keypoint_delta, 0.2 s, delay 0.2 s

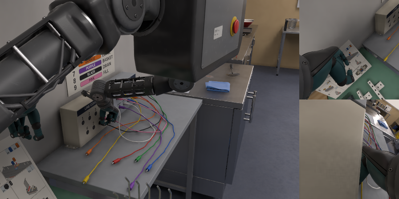R -208 630 1186, -18 98 -10, 50 18 85, 0, tips 15 38 106, 19 53 108, 6 45 62, -10 43 55. L -322 407 674, 18 98 -11, 81 -21 -54, 8, tips 17 -30 107, 18 -64 108, 6 -44 74, -10 -40 66. Base. Camera 672, 0 39 92, 100 0 0

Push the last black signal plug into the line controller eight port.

R500500501497499500497499500t504512493i503488493m500500500r500500500 L498499501503499498496501502t500501500i500500500m500500500r500500500 B500500500
